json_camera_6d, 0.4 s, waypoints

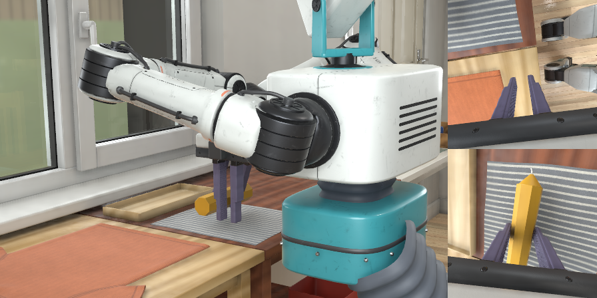R 5 118 1622, -24 91 35, 78 39 -49, 46. L 10 134 1352, 2 98 17, 81 9 -58, 24. Base. Camera 448, -2 -99 -17
{"right": {"position": [0.005, 0.118, 1.622], "rotation": [0.580, -0.154, 0.800, 0.780, 0.390, -0.490], "gripper": 0.046}, "left": {"position": [0.010, 0.134, 1.352], "rotation": [0.584, -0.150, 0.798, 0.812, 0.087, -0.577], "gripper": 0.024}, "base": [0.000, 0.000, 0.000]}

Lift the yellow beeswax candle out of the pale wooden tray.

{"right": {"position": [0.031, 0.148, 1.607], "rotation": [0.580, -0.155, 0.800, 0.781, 0.384, -0.492], "gripper": 0.036}, "left": {"position": [0.010, 0.135, 1.352], "rotation": [0.584, -0.149, 0.798, 0.812, 0.088, -0.577], "gripper": 0.024}, "base": [0.000, 0.000, 0.000]}
